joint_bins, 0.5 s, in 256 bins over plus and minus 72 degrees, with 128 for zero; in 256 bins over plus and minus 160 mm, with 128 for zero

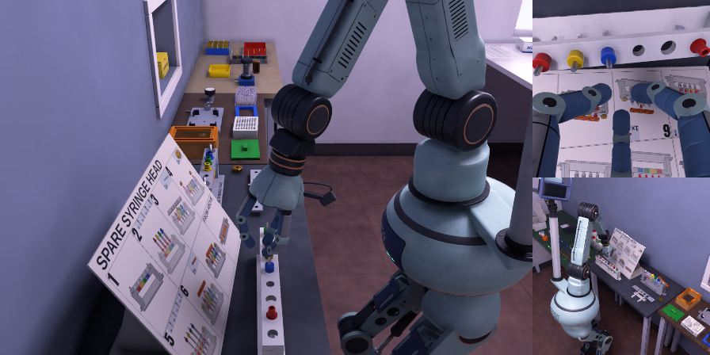R joints -26 10 130 -14 17 -18, 368 178 949, 25 10 -96, 54 81 22, 22, tips 0 -19 146, 16 10 147, -16 10 147. Torso joints 273. Base. Camera 401 823 1452, -5 -87 -49, -100 5 1

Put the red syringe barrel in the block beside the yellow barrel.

109 148 96 137 164 134 40 128 128 128 128 128 128 128 128 128 128 128 128 128
